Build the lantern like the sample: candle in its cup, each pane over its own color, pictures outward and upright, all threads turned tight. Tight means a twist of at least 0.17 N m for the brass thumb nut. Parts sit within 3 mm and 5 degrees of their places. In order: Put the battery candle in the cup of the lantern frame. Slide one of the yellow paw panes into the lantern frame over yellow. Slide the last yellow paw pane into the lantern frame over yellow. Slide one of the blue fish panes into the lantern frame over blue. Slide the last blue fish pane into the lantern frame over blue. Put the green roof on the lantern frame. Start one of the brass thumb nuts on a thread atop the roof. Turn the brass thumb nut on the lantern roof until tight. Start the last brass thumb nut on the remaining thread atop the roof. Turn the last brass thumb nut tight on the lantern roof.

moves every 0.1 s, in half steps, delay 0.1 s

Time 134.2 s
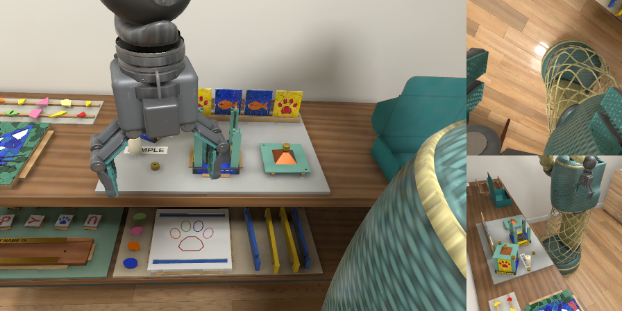C540 R484575323500600500595500533112e582487387

hold
B500500505
B502500516
B503500532
R497502500 B505500547
B506500558
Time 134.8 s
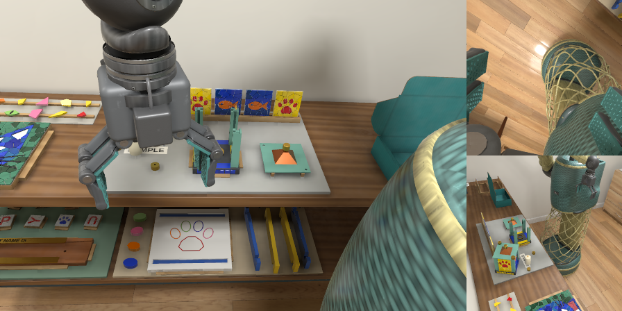C540 R481575315500600500591500541112e573487387

R498500497 B507500566
B507500570
B507500570
B506500566
B506500558
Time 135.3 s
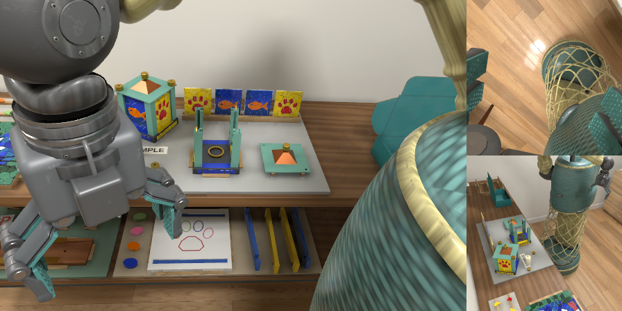C540 R475575290500600500578500562112e546487383

B505500545
B503500530
R502500503 B501500515
hold
R501498502
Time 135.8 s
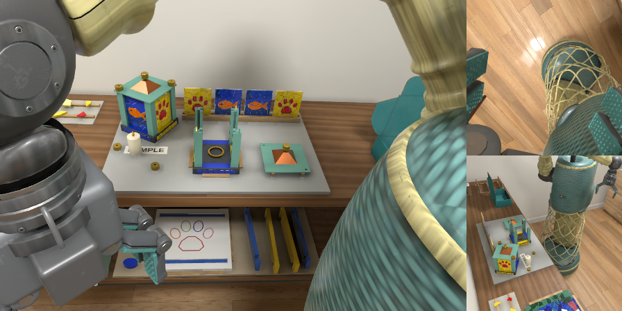C540 R475575280500600500572500570112e536487380

hold
hold
hold
hold
R498500514
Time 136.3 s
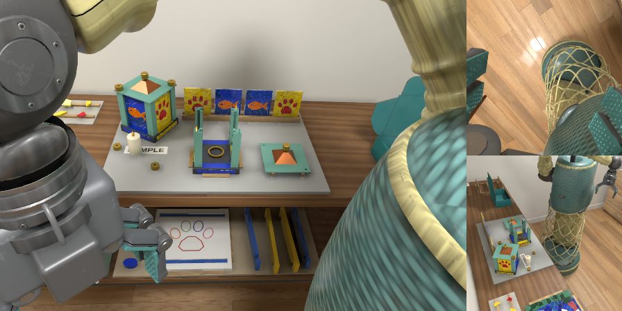C540 R475575280500600500572500569112e537487380

R492502533
R484506562500502500500
R479508588500506500500e522512559
R476508605500510500500e529512568
R474508612500514500500e533512570
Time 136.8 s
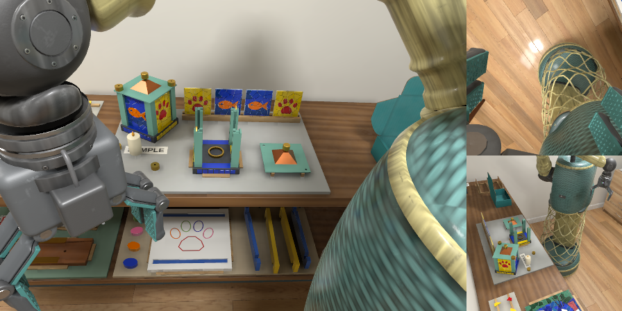C540 R471576296500600500574500567112e539489389

R472508616500518500500e535512566
R472510616500520500500e536512561
R472510616500524500500
R472510616503526500500
R472508616503526500500
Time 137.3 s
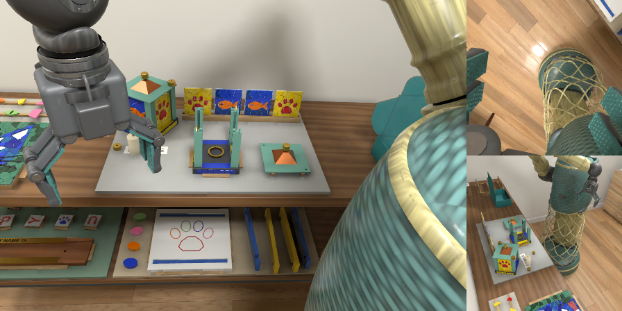C540 R464579327500600499585501552112e548493407

R472508613503526500500e532512543
R471508614500526500500e532512539
R472510616500526500500
R472510616503526500500
R472510616503526500500
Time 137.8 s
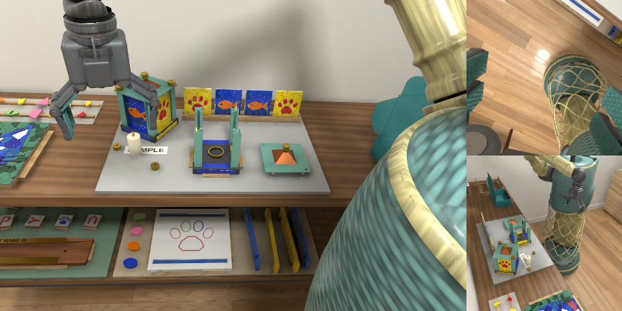C540 R456582362500600499596500528112e558499422

R471508614501528502500
R471508614501526502500e516514525
R472510616502526499500
R471510614502526499500
R471510614501526502500
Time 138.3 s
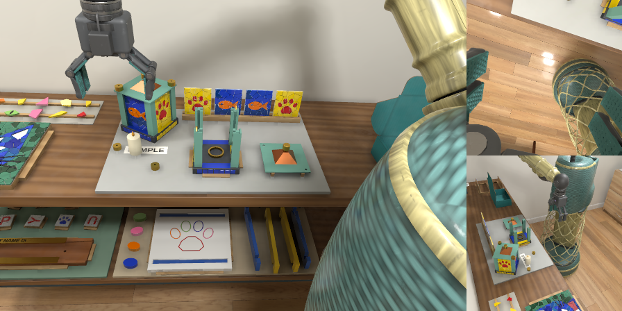C540 R450584390501600499600500506112e561503428

R471510614501526502500
R472518613503526500500e495522516
R471530609503526500500e488524514
R473550600501526502500e485532516
R477570590500528500500
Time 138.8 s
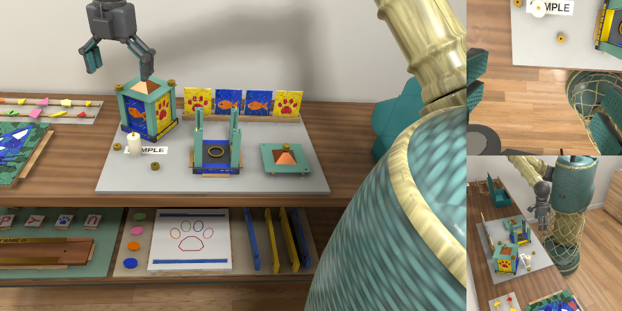C540 R442590421500600499598500481112e561510434

R481588574503526500500
R484602555503524500500
R489612536501522502500
R491612524501518502500
R495602514501512502500e477540510
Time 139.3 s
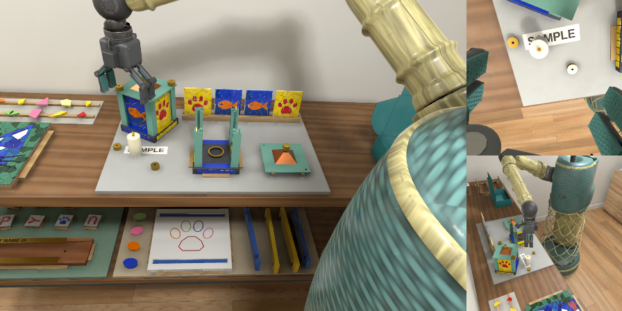C540 R439619438500600499591500459112e554526441

R496586505e479532506
R499558498501502502500
R499536498
R500516500500500500500
hold
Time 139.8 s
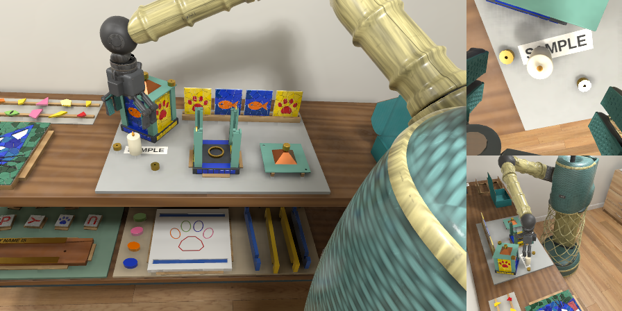C540 R438634439500600500590500456112e551531442

hold
R500498497
hold
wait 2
R499498498
hold
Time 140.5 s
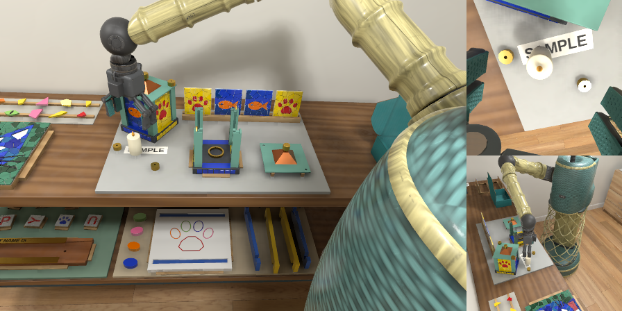C540 R438634439500600500590500456112e550532442

hold
hold
R497510500500500500460
R496524501502500499460
R494544505502500499460
R492556506503500500460
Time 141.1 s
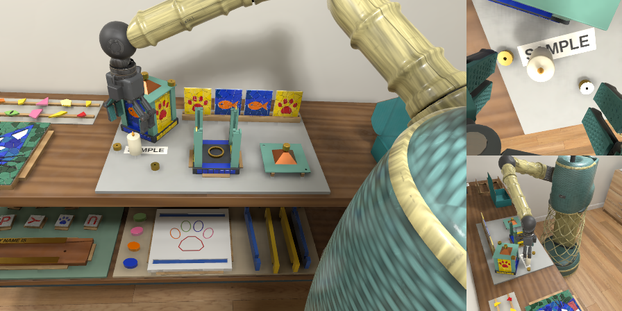C540 R437637439500600500590500456089e549533442

R495558504501500502484
R499552498
R500538500500500500500
R502526499
hold
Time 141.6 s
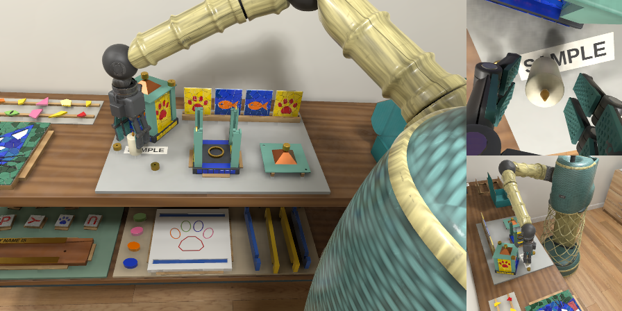C540 R437651440500600501590500456060e545541443

hold
R499498498
R499500498500500500460
R500500500500500500460
R500500500500500500460
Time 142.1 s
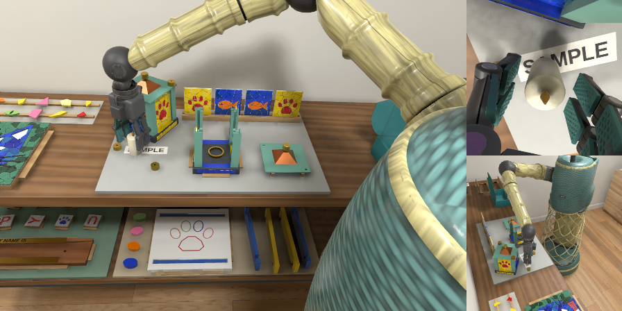C540 R436651439500600501590500456046e545541443

R500498500500500500460
R500500500500500500490
R500500500500500500490
R502492499500500500490
R499480498e501484494
R506458498500498500500
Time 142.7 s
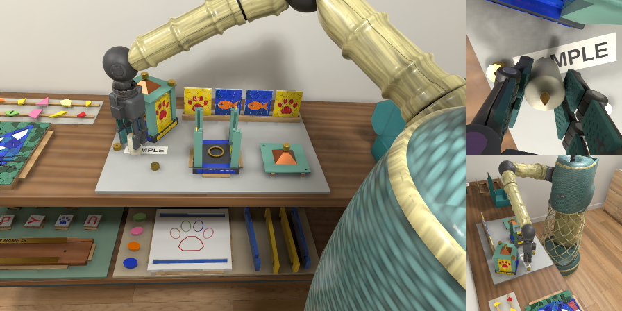C540 R437651439500600501590500456036e545541443

R520434497500496500500
R543418498500490500500
R567416500500484500500
R583424498499478498500
R592432496499474498500e596450518
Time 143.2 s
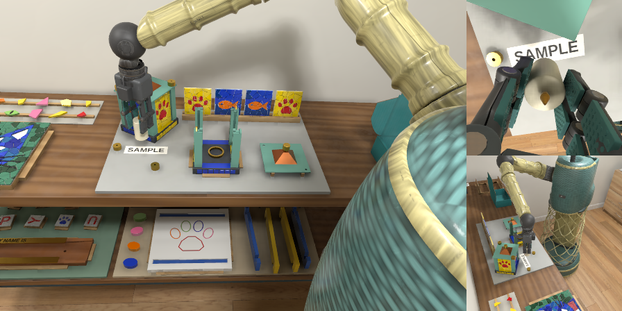C540 R445634439499600501593501463036e557530445

R598438497499474498500
R601442495499474498500
R602444496499474498500
R602446496500474497500
R604454495500476497500
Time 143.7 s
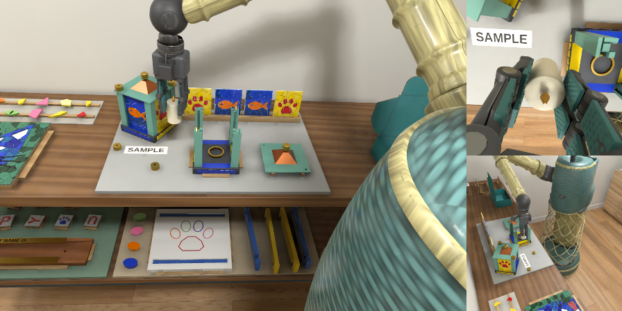C540 R471618438499600501599501486036e584519450

R605466494499476498500
R593492498499478498500
R572524499499484498500
R543560498
R516590498500498497500
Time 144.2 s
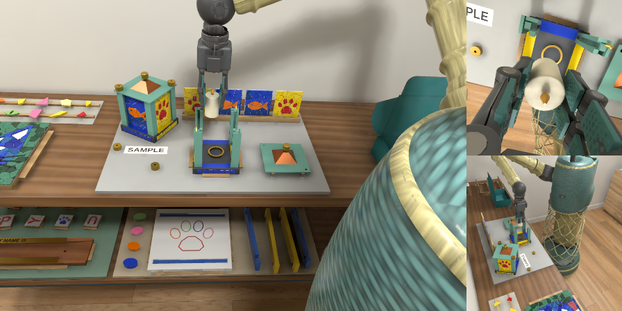C540 R496613437499600501600501506036e610518453

R503598498
R500588500e472526513
R500564500
R502542499
R500522497
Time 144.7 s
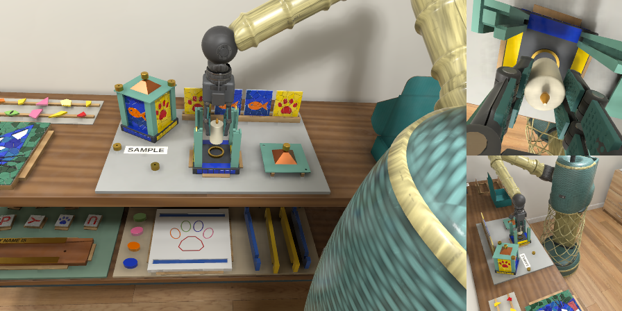C540 R498636437500600501600500506036e605526457

hold
hold
hold
R499510498
R499520498499500498500
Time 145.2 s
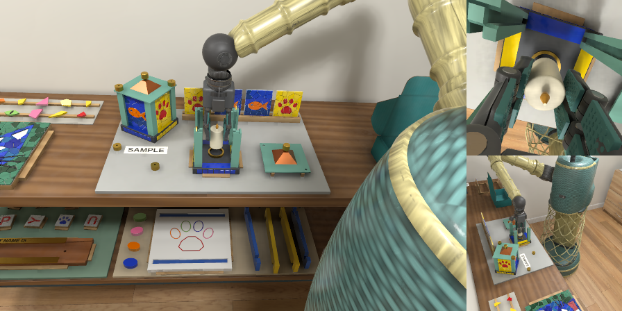C540 R498638437500600501600500507036e604527458

R500526500
R500526500
R502522499
R500516497
R499508498
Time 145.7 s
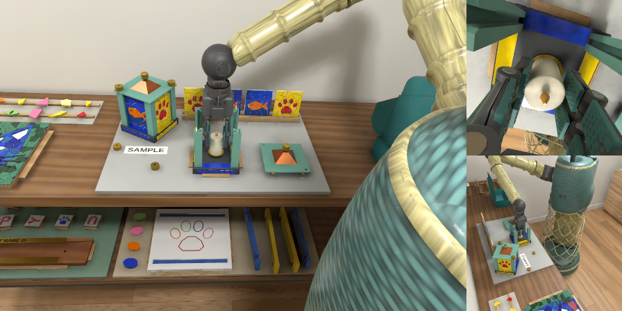C540 R498645437501600500600499507036e602530459

hold
hold
R500500500500500500514
hold
hold
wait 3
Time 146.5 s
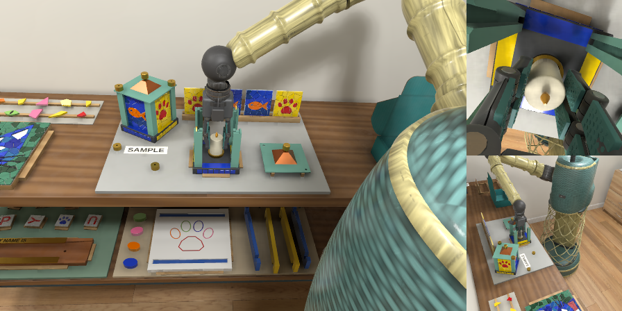C540 R498645437501600500600499507050e601530459

hold
hold
R499492498
R499478498
R500452500
R500422500
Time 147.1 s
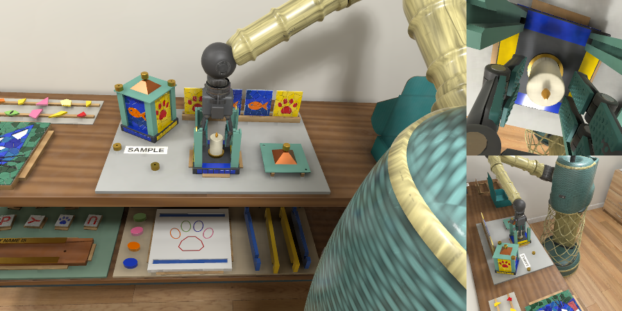C540 R498640437501600500600499507050e603528458

R500402503500502500500
R496394508500508500500
R487408532500526500480
R472436566500554500500
R462470593499578498500
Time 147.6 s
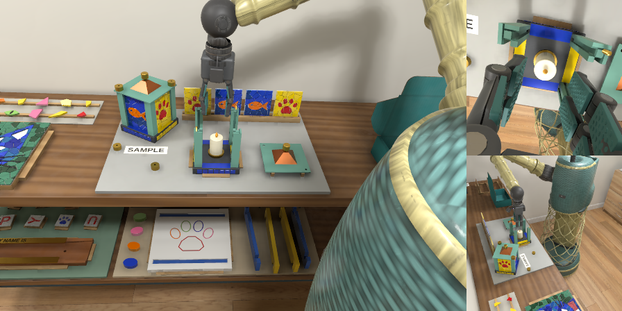C540 R496618442500600501600500492042e609520454

R456496608500592500500
R454514609502596499500e446494491
R454522609502598499500e436498491
R454526609503598500500
R457530610503598500500
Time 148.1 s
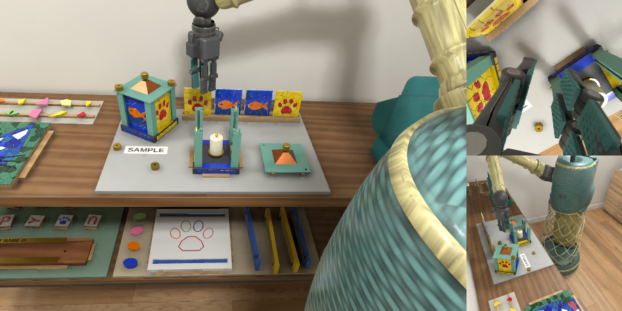C540 R485618470501600499559499419030e598519452

R461528599503582500500
R467528580503556500500
R478526554503530500500
R489526526501512502500
R496520508
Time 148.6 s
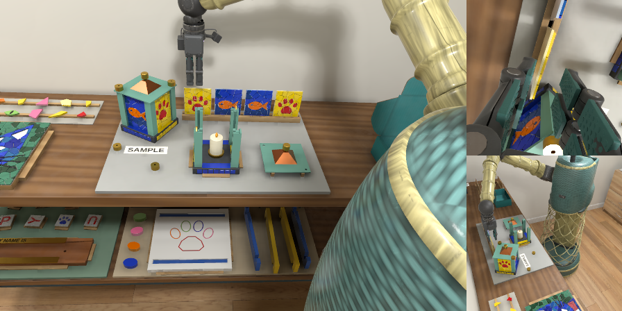C540 R477625491501600499508499400030e583525453

R500510500
hold
hold
hold
R503510500
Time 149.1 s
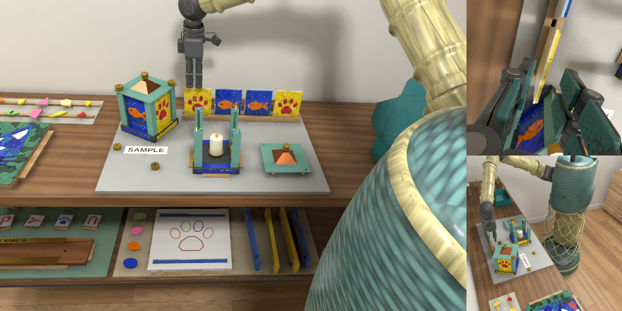C540 R477627492500600500508500400030e583526454

R503520500503500500500
R503534500
R500540500500500500500
R500536500
R500524500500500500470
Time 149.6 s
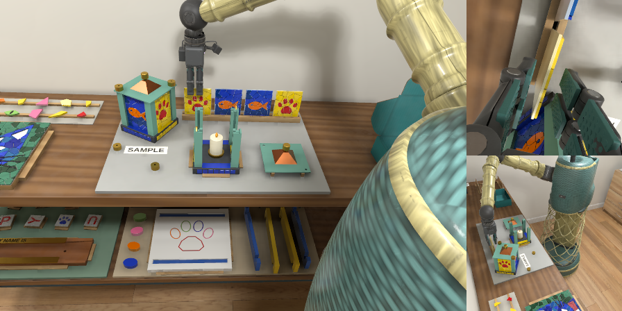C540 R477636492500600500508500400030e582530455

R499510498
hold
hold
R500496500
R502486499e501488494
R500470497
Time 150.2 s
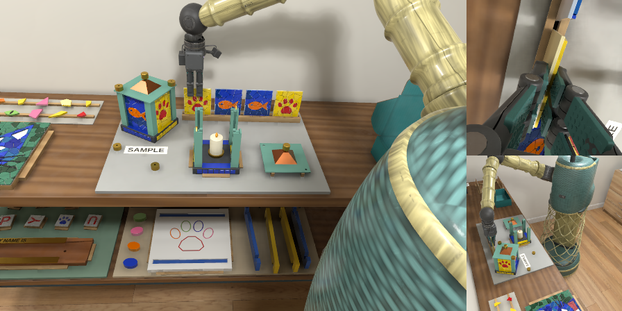C540 R477637492500600501508501400005e581531455

R499440496500502500500
R501414494500508500500
R504398485500530500500
R503394470500552500500
R506400448502568499500e508418451
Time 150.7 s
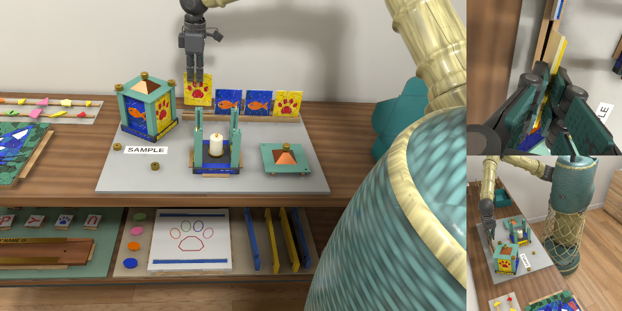C540 R478620491500600501498501400005e585522451

R510412430500578497500e507410440
R513426413499582498500e508412434
R513442403500582500500e508414431
R515458396500582500500e505416424
R516468391499582498500e501418417
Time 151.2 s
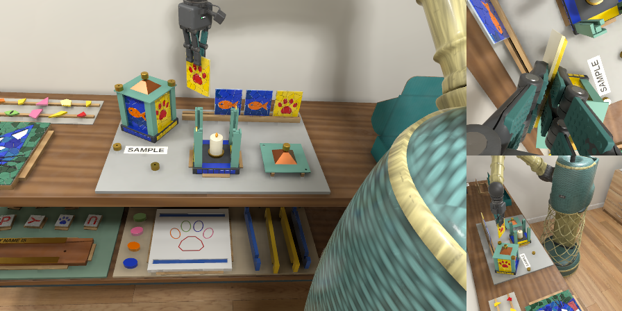C540 R480599472500600501434501425005e588499436

R517474390499582498500e496424411
R515476394499576498500
R513486408499556498500e507458450
R510498427499534498500e520488493
R507514460498516501500e518508517
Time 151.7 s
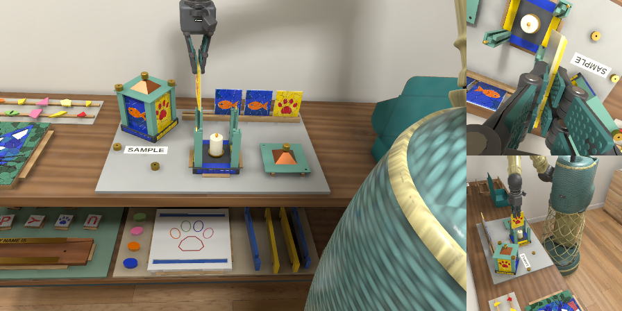C540 R484592444501600502401501484005e588480415

R502520483e510516523
R501512494e503512518
R499502496499500498500e500506507
R499498498
hold
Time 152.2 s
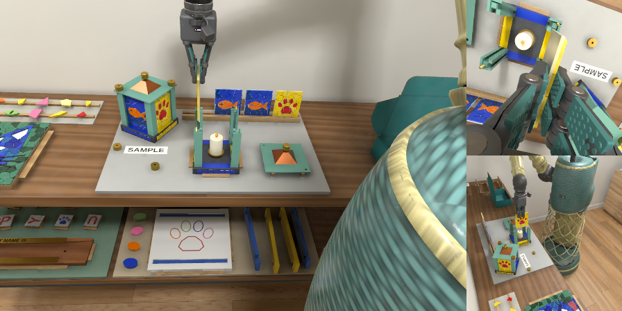C540 R485595438501600501400501492005e590482418

hold
hold
R500512500501500502500e506512518
R500526500500502503500e509526536
R501536502e504524532
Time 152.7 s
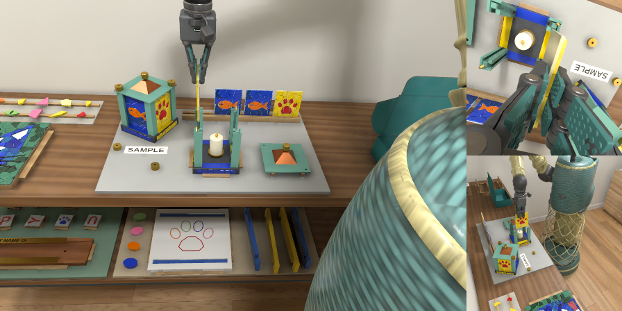C540 R485596438500600501400500492005e591483420

R500538503e493516518
R499546498e484514512
R499560496
R499580498
R500594500
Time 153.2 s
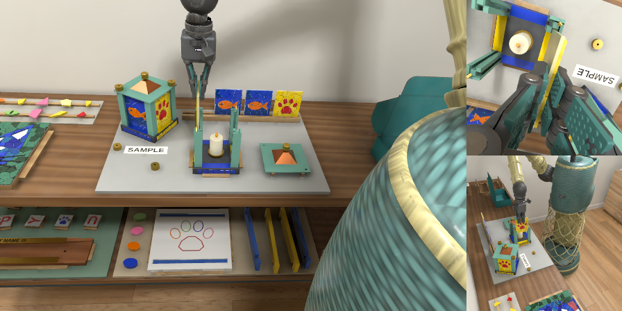C540 R485609438500600501400500493005e588489425

R500590500
R500572500
R502546499
R502526499
R502512499
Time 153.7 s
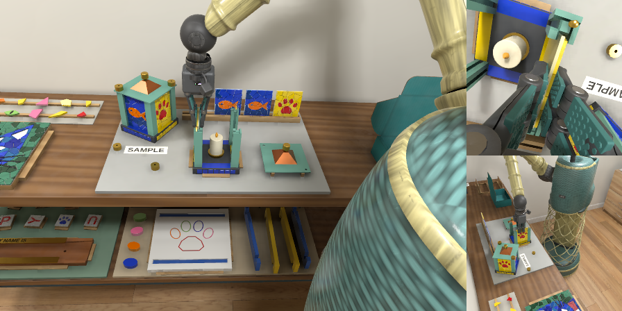C540 R485630439500600500400500493005e579496430

hold
hold
R499500498500500500518
hold
hold
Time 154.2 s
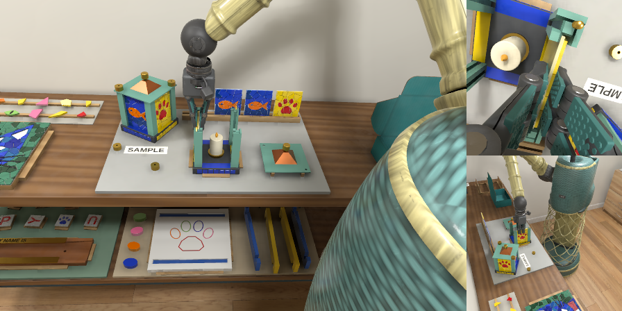C540 R485631438499600501400499492009e578497430

hold
R500496500
R500486500
R500470500
R505446504500502500500
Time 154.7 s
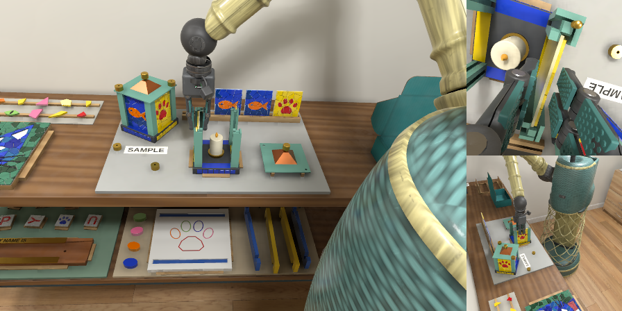C540 R485630438499600500400499492024e579496430

R516428511500504500500
R541436532500516500500e560470487
R567458552500530500506e567472490
R582482566500544500500
R588498574499556498500
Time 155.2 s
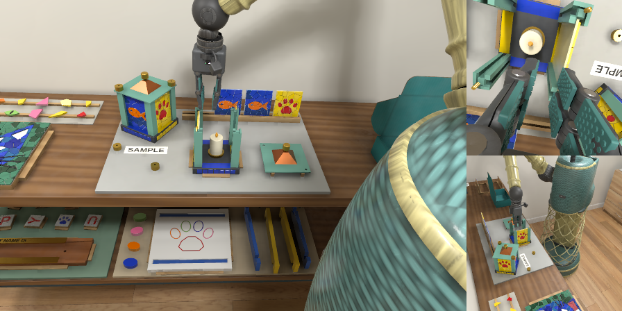C540 R493616445499600501400499505024e592490428

R590510573499562498500
R590512573502564499500
R590514573502564499500e543494498
R588512574500564500500e556506511
R591516575499564498500e550508510
